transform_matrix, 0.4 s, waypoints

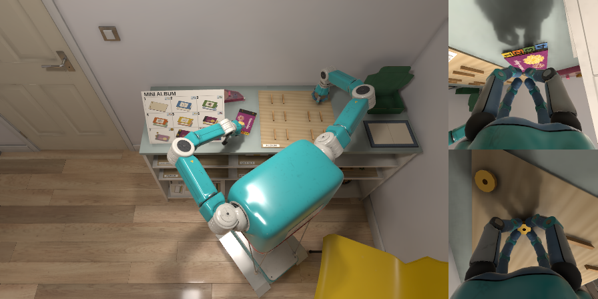R 382 -670 20, -1 -1 -100, -49 87 0, 14, tips 0 -12 121, 14 0 121, 0 16 121, -14 0 121. L 468 -125 78, 24 -58 -78, 51 76 -41, 12, tips 0 13 123, 12 0 123, 0 -12 123, -12 0 123. Base. Camera -200 444 1327, 42 -29 -86, -59 -81 -1
right matrix: -0.874 -0.486 -0.012 0.382 -0.486 0.874 -0.008 -0.670 0.014 -0.002 -1.000 0.020; gripper: 0.014; thumb: 0.000 -0.012 0.121; index: 0.014 0.000 0.121; middle: 0.000 0.016 0.121; ring: -0.014 0.000 0.121
left matrix: -0.829 0.506 0.238 0.468 0.295 0.757 -0.582 -0.125 -0.475 -0.412 -0.777 0.078; gripper: 0.012; thumb: 0.000 0.013 0.123; index: 0.012 0.000 0.123; middle: 0.000 -0.012 0.123; ring: -0.012 0.000 0.123
base: 0.000 0.000 0.000

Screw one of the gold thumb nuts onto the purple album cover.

right matrix: -0.874 -0.486 -0.011 0.382 -0.486 0.874 -0.009 -0.670 0.014 -0.002 -1.000 0.047; gripper: 0.000; thumb: 0.000 0.007 0.109; index: -0.009 0.000 0.105; middle: 0.000 -0.012 0.103; ring: 0.011 0.000 0.104
left matrix: -0.829 0.507 0.237 0.468 0.298 0.758 -0.581 -0.124 -0.474 -0.411 -0.779 0.078; index: 0.013 0.000 0.123; middle: 0.000 -0.013 0.123
